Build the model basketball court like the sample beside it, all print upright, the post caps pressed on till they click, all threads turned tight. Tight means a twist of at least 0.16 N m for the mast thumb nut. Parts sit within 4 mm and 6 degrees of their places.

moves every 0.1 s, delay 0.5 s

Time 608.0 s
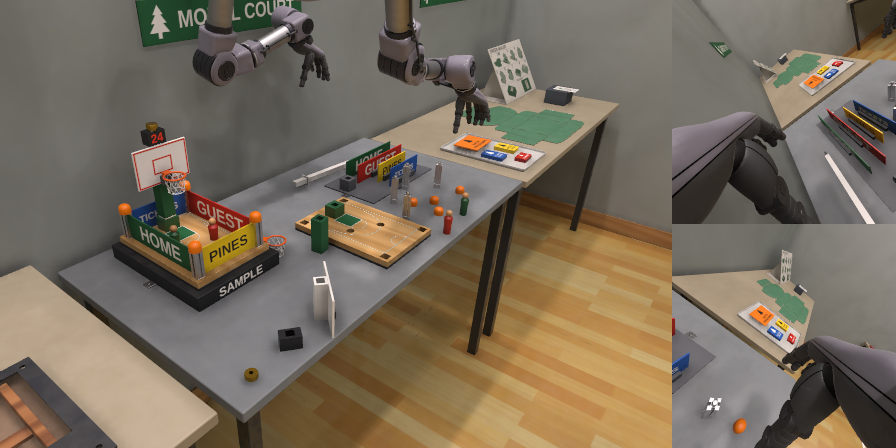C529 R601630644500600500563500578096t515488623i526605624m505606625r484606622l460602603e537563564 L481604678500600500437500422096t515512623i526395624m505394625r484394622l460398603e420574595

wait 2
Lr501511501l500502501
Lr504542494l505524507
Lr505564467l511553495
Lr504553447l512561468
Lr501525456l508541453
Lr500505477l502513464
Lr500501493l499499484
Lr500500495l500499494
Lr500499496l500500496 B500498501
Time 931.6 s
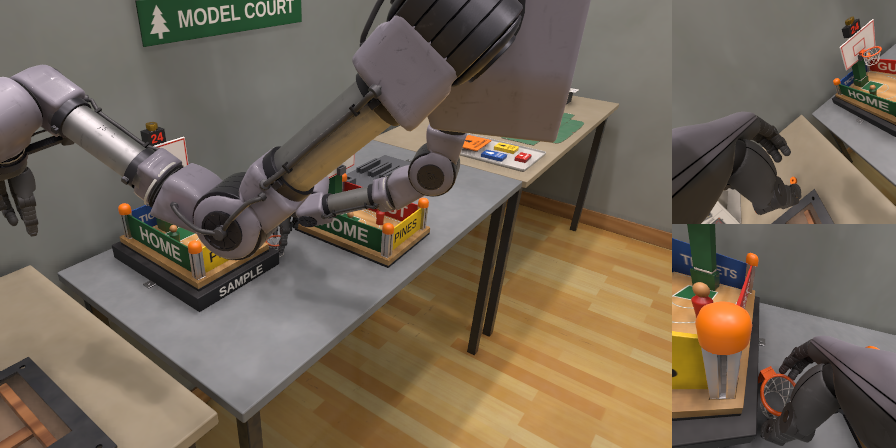C529 R460677543476597489460500591063t515507625i524585626m505585625r489540566l473538559e549602490 L378598424500600500572500431039t515480624i523426625m505426625r489460566l473462560e467579395

Rt500503500i500495500m500495500
Rt500503500i500495500m500495500
Rt500503500i500495500m500495500
Rt500499500i499494500m500495500
Rt500503499i500499499m500499499r500500499l500500499
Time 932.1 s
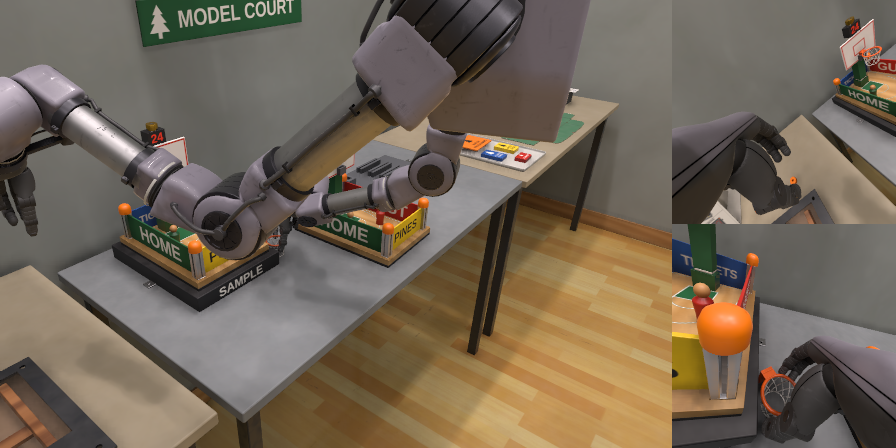C529 R460677543476597489460500591057t515509625i524581626m505580625r489540566l473537559e549602490 L378598424500600500572500431039t515480624i523426625m505426625r489460566l473462560e467579395

Rt500509499i500498499m500498499r500500497l500500498
Rt501515499i500497499m500498499l500500497
R500499500t501512499m500496499r500500497
R500492501t501512499i499493500m500493499r500500497l500500498
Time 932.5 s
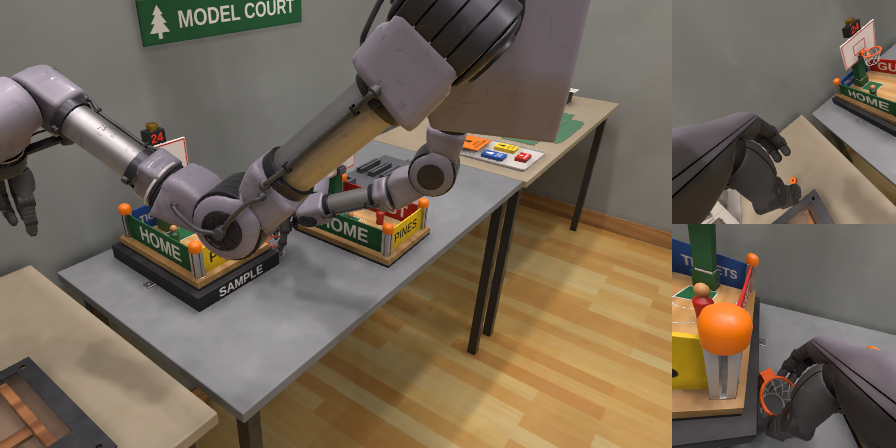C529 R460677543476597489460500591051t515510625i523577626m505576626r489540566l473538560e549602490 L378598424500600500572500431039t515480624i523426625m505426625r489460566l473462560e467579395

R500483500i499492499r500500497l500500498
R501473500r500500497l500500498
R504466498500501500500r500500497l500500498
R515463495500502500500
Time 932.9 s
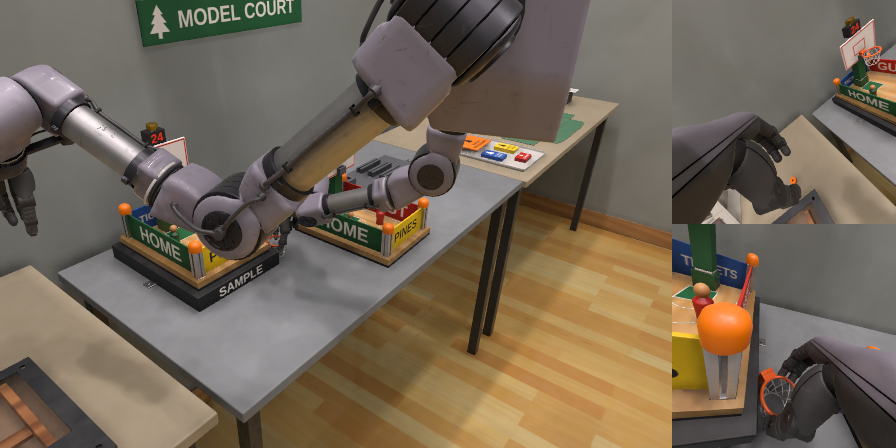C529 R460677543476597489460500591049t515512624i523577625m505576625r489540564l473538557e549602490 L378598424500600500572500431039t515480624i523426625m505426625r489460566l473462560e467579395

R528466492500504500500i500494499r500501497l500501498
R540472490500506500500
R547476491500507500500
R551477495500508500500t501513499r500501499l500501498
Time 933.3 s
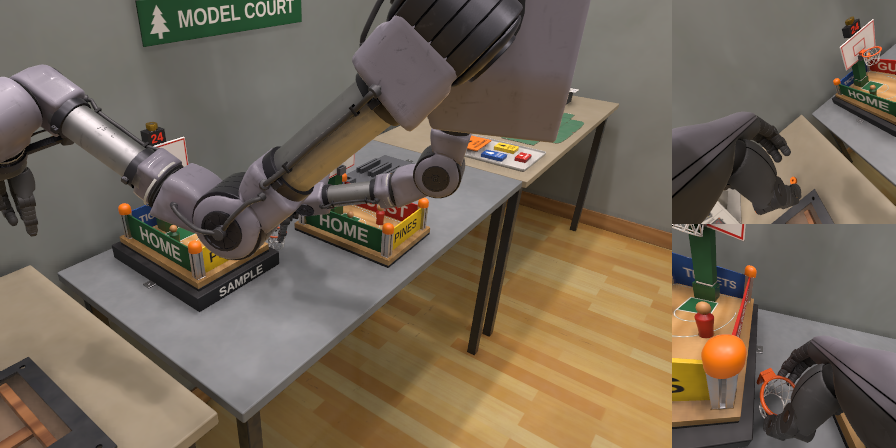C529 R460668543476597489460500592048t515512624i523575625m505575625r489540560l473538555e551603489 L378598424500600500572500431039t515480624i523426625m505426625r489460566l473462560e467579395

R550476501500509500500
R548474509500509500500
R545473517500509499500r500501499l500501499
R541473526500510499500
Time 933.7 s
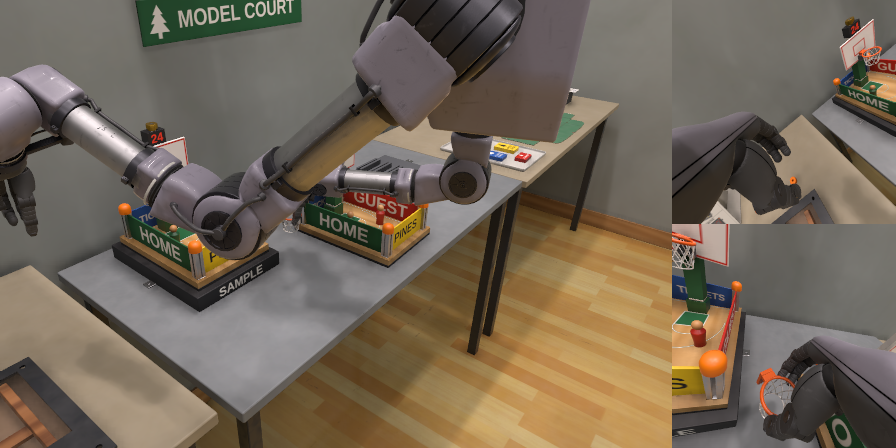C529 R473654540475596491466500594048t515512624i523575625m505575625r488541557l473539553e563604484 L378598424500600500572500431039t515480624i523426625m505426625r489460566l473462560e467579395

R535473533500510500500
R529473539500509500500
R524474543500509499500
R518475548500508499500
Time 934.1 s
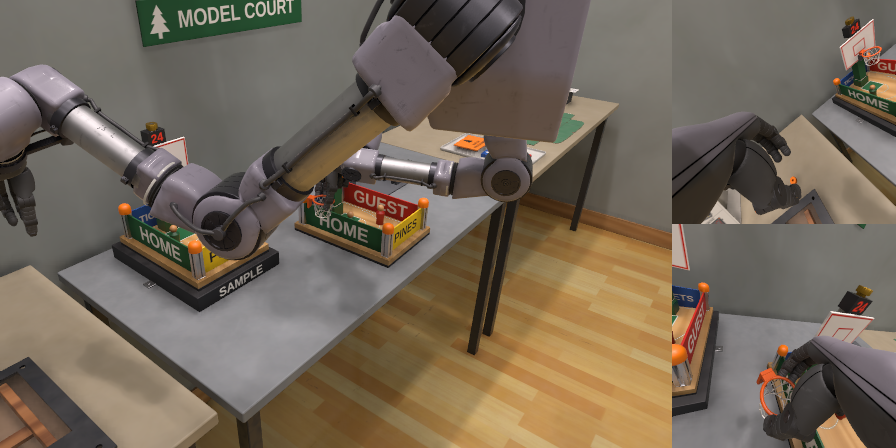C529 R494644542474596494478500598048t515512624i523575625m505575625r488542556l472539551e583601482 L378598424500600500572500431039t515480624i523426625m505426625r489460566l473462560e467579395

R514480548500507500500
R509492542500506500500
R505505532500505500500
R502515517
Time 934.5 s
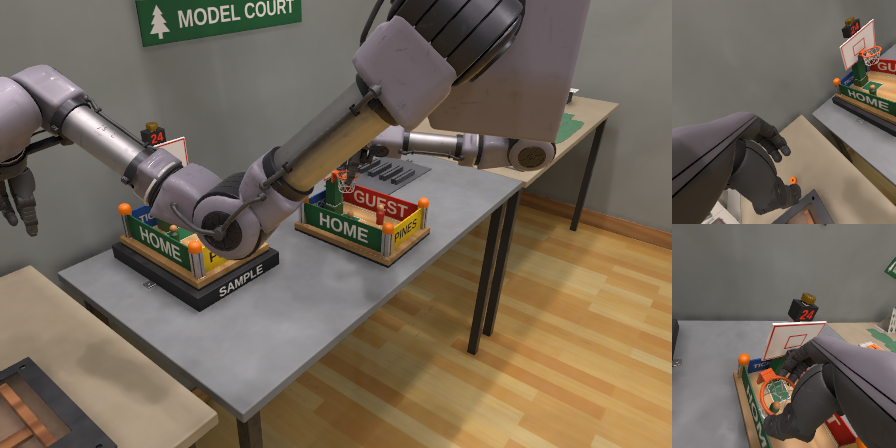C529 R508632557473596498492500600048t515512624i523575625m505575625r488543556l472540551e599593503 L378598424500600500572500431039t515480624i523426625m505426625r489460566l473462560e467579395

R501516506
R501511500
hold
hold
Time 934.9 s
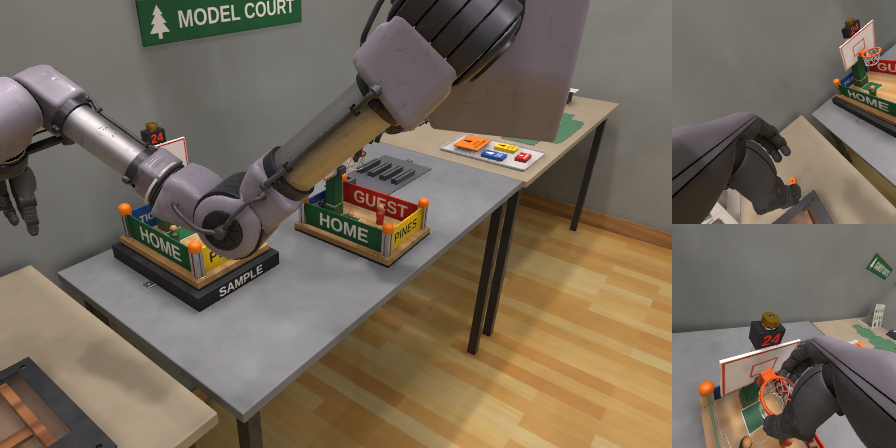C529 R513627575473596500502501600048t515512624i523575625m505575625r488543556l472540551e606573534 L378598425500600500572500431039t515480624i523426625m505426625r489460566l473462560e467579395

hold
hold
R497502503501501499500
R494504506
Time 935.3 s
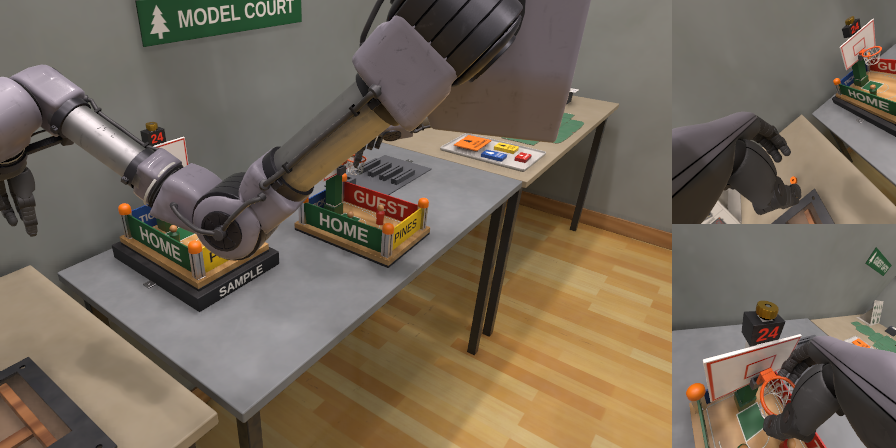C529 R513632578473596500503501600048t515512624i523575625m505575625r488543556l472540551e605575533 L378598424500600500572500431039t515480624i523426625m505426625r489460566l473462560e467579395

R493506506501500499500
R496507504
R499508502
R500507501
R500505501
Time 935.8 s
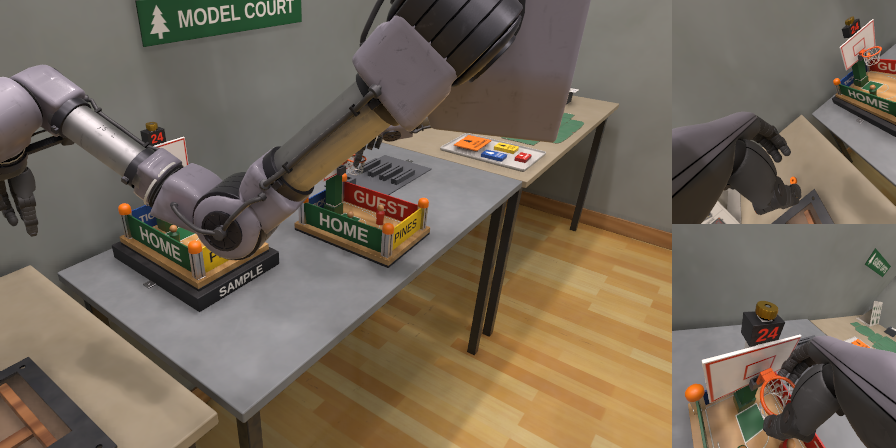C529 R513632579474597501504500600048t515512624i523575625m505575625r488543556l472540551e604576532 L378598424500600500572500431039t515480624i523426625m505426625r489460566l473462560e467579395

R499504500
R500503500
hold
hold
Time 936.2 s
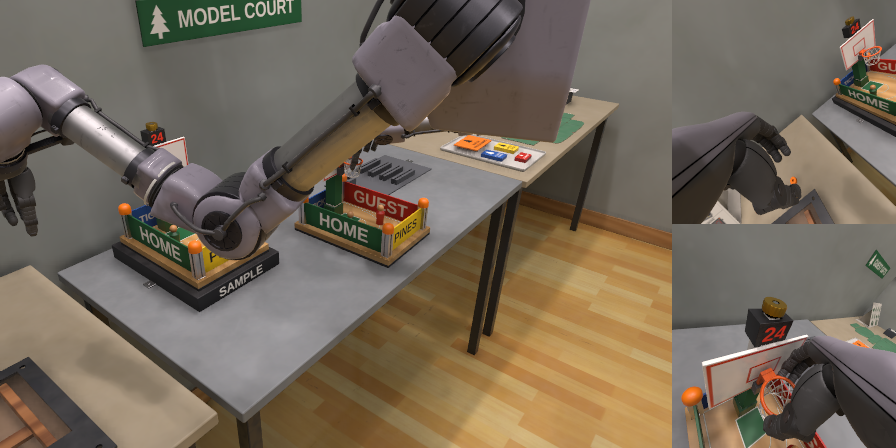C529 R511635581475597502504499600048t515512624i523575625m505575625r488543556l472540551e601581529 L378598424500600500572500431039t515480624i523426625m505426625r489460566l473462560e467579395

R500500500
hold
R499503499500501500500
R499506499
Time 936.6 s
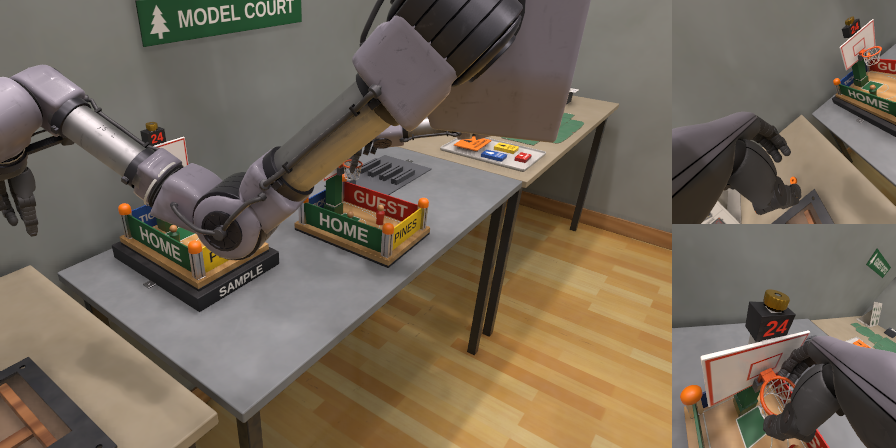C529 R511637581475597502504499600048t515512624i523575625m505575625r488543556l472540551e600582528 L378598424500600500572500431039t515480624i523426625m505426625r489460566l473462560e467579395

R499507499500501499500
R500506499
R500504499500501500500
hold
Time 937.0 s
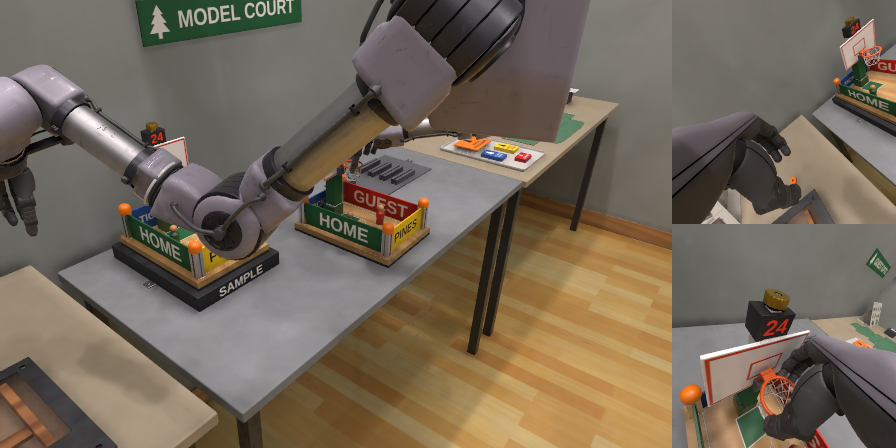C529 R511637581475597502504499600048t515512624i523575625m505575625r488543556l472540551e600582528 L378598424500600500572500431039t515480624i523426625m505426625r489460566l473462560e467579395

hold
hold
R500499500t501506500i500497500m500496499
Rt500499500i500500501m500499500
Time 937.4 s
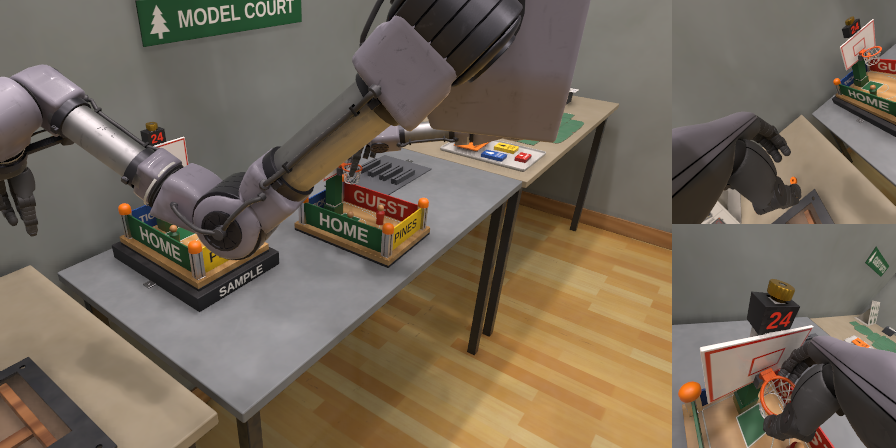C529 R511640580476597502505499600048t515512624i523575625m505575625r488543556l472540551e598585525 L378598424500600500572500431039t515480624i523426625m505426625r489460566l473462560e467579395

R500499500i500501500m500501500
hold
Rt500499500i500501499m500502500
Ri500501500
Rt500495500i501506500m500505500r500500501
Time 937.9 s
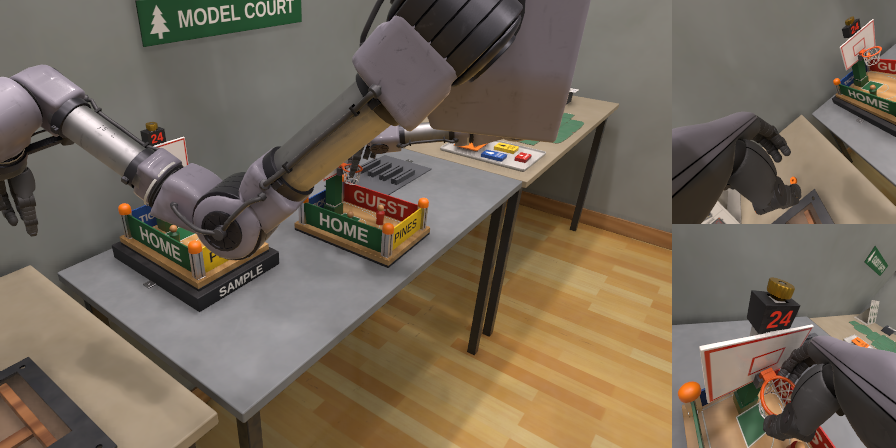C529 R511640580475597503506499600049t515511624i523576625m505575625r488543556l472540551e598585525 L378598424500600500572500431039t515480624i523426625m505426625r489460566l473462560e467579395

R500498500t500493500i501510500m500511500r500498505l500499504
R500492500t500495500r500499505l501497505
R500483499t500499500r500499505l501498506
R500473492501496500500t500502500r500499506l500499505
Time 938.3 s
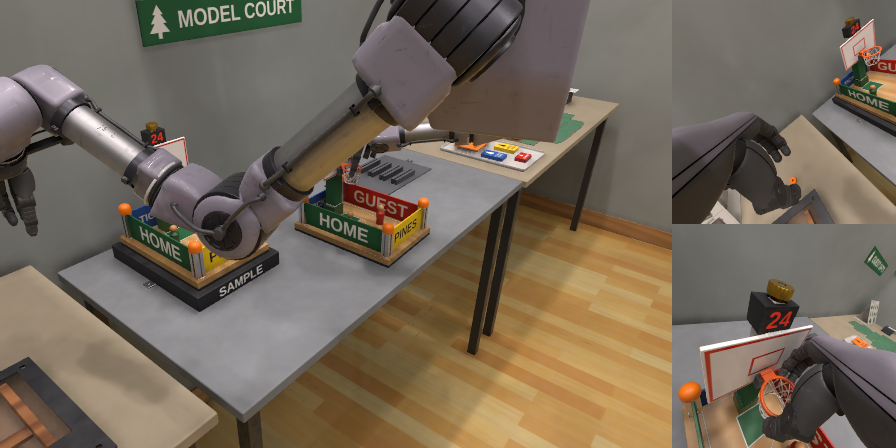C529 R511640580475597503506499600052t515510624i523577625m505576626r488543556l472540551e598585525 L378598424500600500572500431039t515480624i523426625m505426625r489460566l473462560e467579395

R500470483501491499500
R500480473501486498500r500499504l500500502
R498493467501483497500l500500501
R497500466501482497500
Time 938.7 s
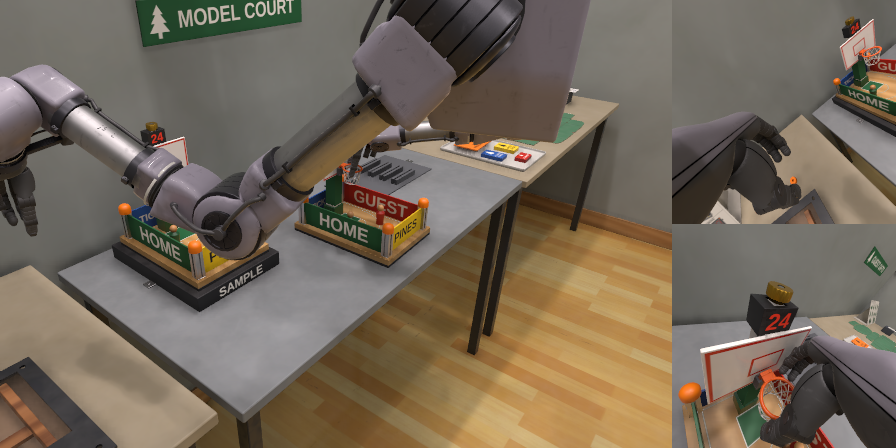C529 R511638580475597503506499600067t515504625i524586625m505586626r488541559l473539554e599584526 L378598424500600500572500431039t515480624i523426625m505426625r489460566l473462560e467579395

R496500470502481498500
R495499474502480498500
R493499475502481497500
R492499477502481497500
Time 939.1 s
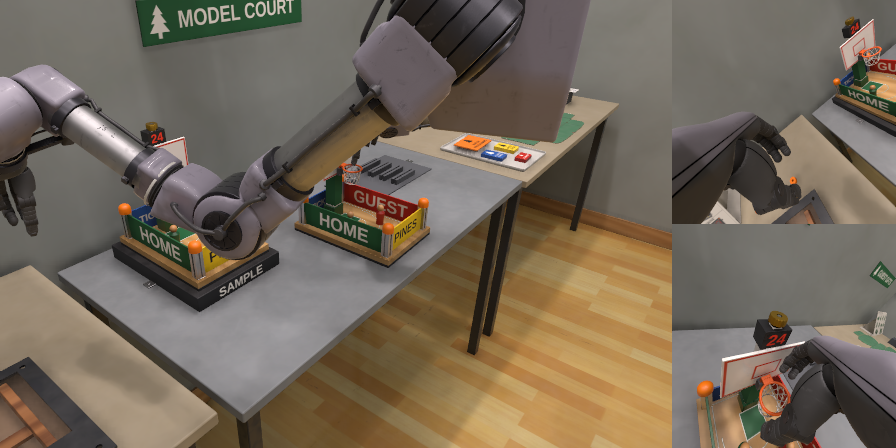C529 R511628574476597501494497600067t515505624i524587625m505588626r489540565l473538559e605577531 L378598424500600500572500431039t515480624i523426625m505426625r489460566l473462560e467579395

R491499478502481497500
R491497481501481497500
R490497482501481497500
R490497484502481497500
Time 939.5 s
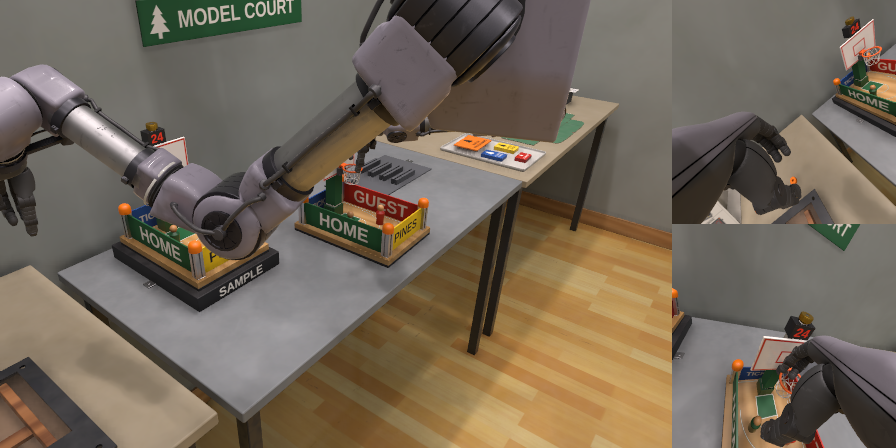C529 R510628561480598498467495594067t515506624i524587625m505588626r489540566l473538559e609579523 L378598424500600500572500431039t515480624i523426625m505426625r489460566l473462560e467579395

R490497484502481497500
R489497485502482497500
R490497487502483497500
R492498490501487498500
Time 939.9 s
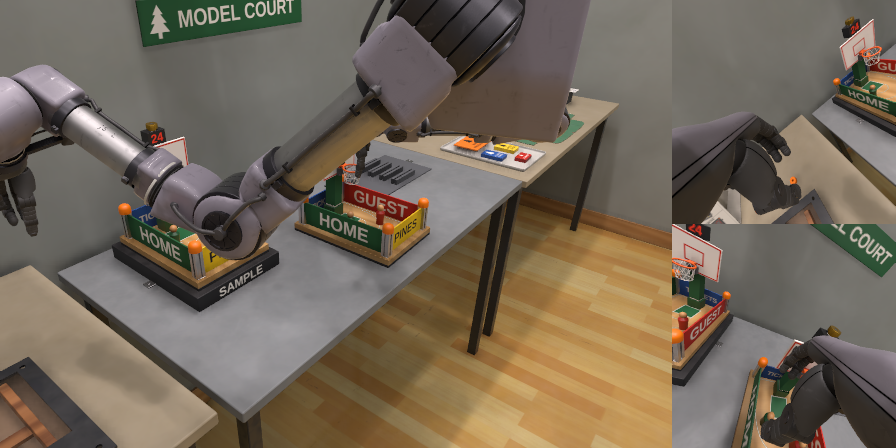C529 R507627551486599497442495581067t515506624i524587625m505588626r489540566l473538559e609583517 L378598424500600500572500431039t515480624i523426625m505426625r489460566l473462560e467579395

R495498494501491499500
R497499497
hold
R500500500
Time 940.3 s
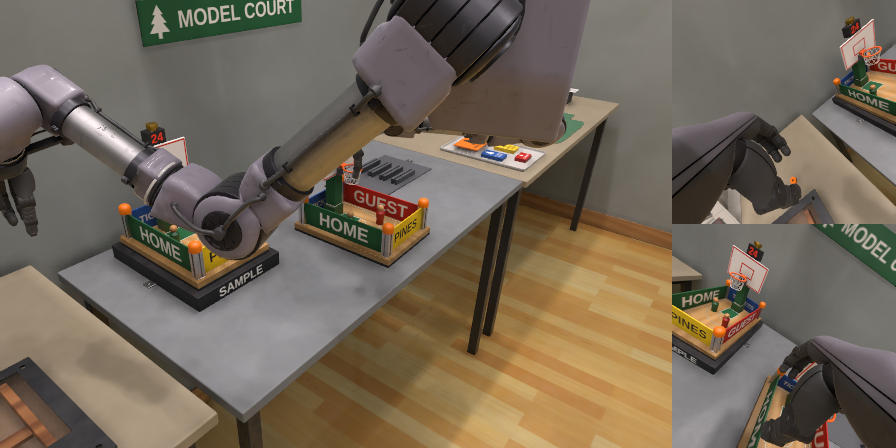C529 R503626544492600497422495562067t515506624i524587625m505588626r489540566l473538559e606585514 L378598424500600500572500431039t515480624i523426625m505426625r489460566l473462560e467579395

hold
hold
hold
hold
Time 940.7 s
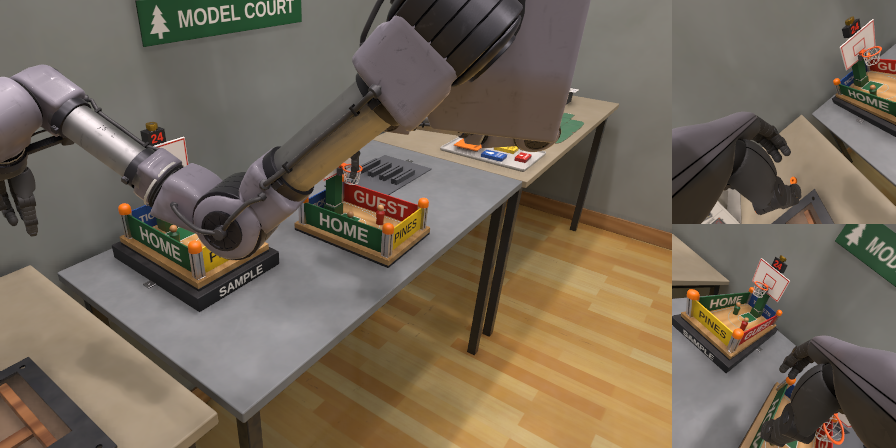C529 R500625541494600498414496550067t515506624i524587625m505588626r489540566l473538559e604587514 L378598424500600500572500431039t515480624i523426625m505426625r489460566l473462560e467579395

hold
hold
hold
hold
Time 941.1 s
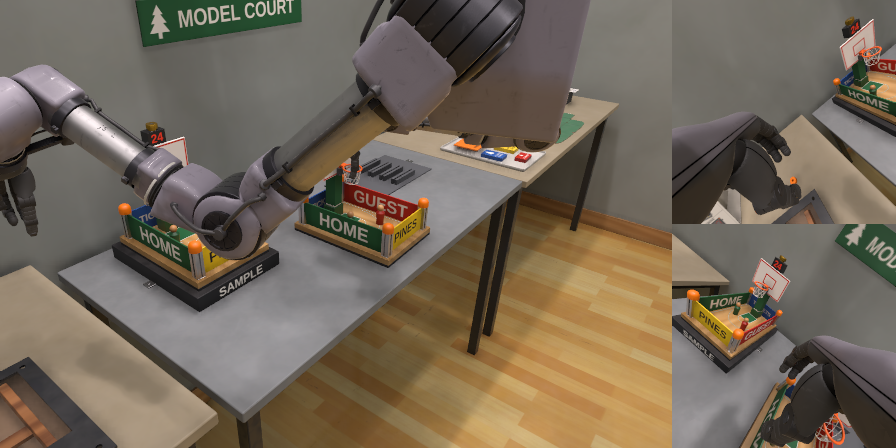C529 R500625541494600498414496550067t515506624i524587625m505588626r489540566l473538559e604587514 L378598424500600500572500431039t515480624i523426625m505426625r489460566l473462560e467579395

hold
hold
hold
hold
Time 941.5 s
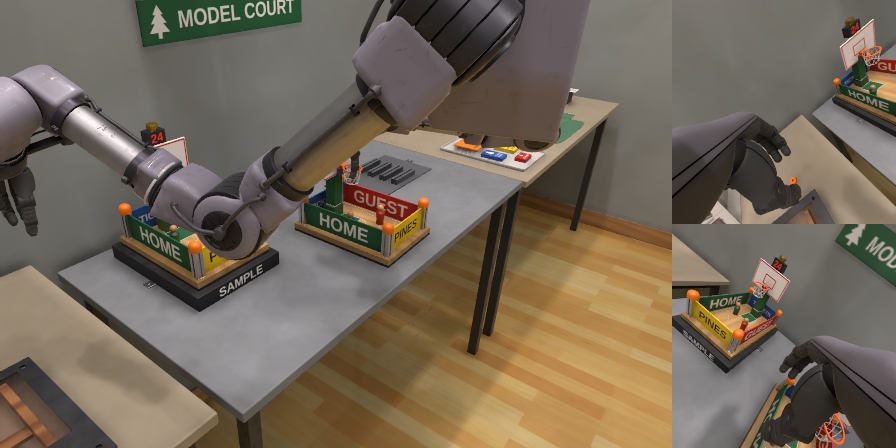C529 R500625541494600498414496550067t515506624i524587625m505588626r489540566l473538559e604587514 L378598424500600500572500431039t515480624i523426625m505426625r489460566l473462560e467579395

hold
hold
hold
hold
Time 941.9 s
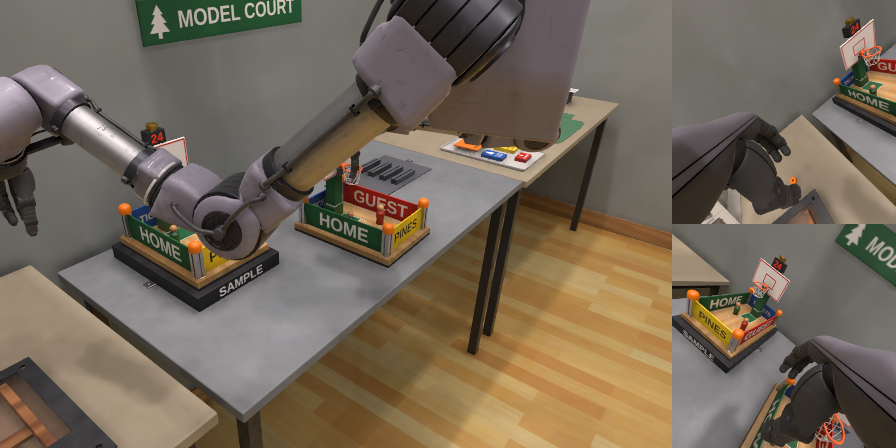C529 R500625541494600498414496550067t515506624i524587625m505588626r489540566l473538559e604587514 L378598424500600500572500431039t515480624i523426625m505426625r489460566l473462560e467579395

done
